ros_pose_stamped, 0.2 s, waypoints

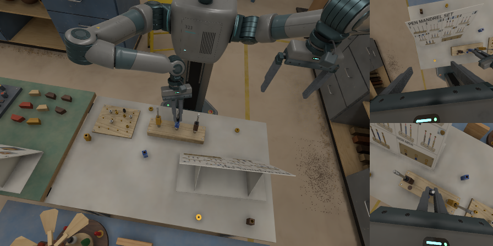R 493 -41 965, 37 13 -92, 34 -94 0, 14. L 524 308 1287, 0 0 -100, 0 -100 0, 128. Base. Camera 996 14 1756, -52 -2 -85, -15 99 7
right_pose: {position: {x: 0.4933, y: -0.0405, z: 0.9646}, orientation: {x: -0.965, y: -0.172, z: -0.198, w: 0.034}}
right_gripper: {position: 0.0145}
left_pose: {position: {x: 0.5238, y: 0.3084, z: 1.2868}, orientation: {x: -1.000, y: 0.000, z: 0.001, w: 0.000}}
left_gripper: {position: 0.1280}
base: {forward: 0.0000, left: 0.0000, turn_left: 0.000}

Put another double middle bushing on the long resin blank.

right_pose: {position: {x: 0.4925, y: -0.0409, z: 0.9638}, orientation: {x: -0.965, y: -0.172, z: -0.197, w: 0.034}}
right_gripper: {position: 0.0255}
left_pose: {position: {x: 0.5238, y: 0.3086, z: 1.2868}, orientation: {x: -1.000, y: 0.000, z: 0.001, w: 0.000}}
base: {forward: -0.0002, left: 0.0000, turn_left: 0.000}
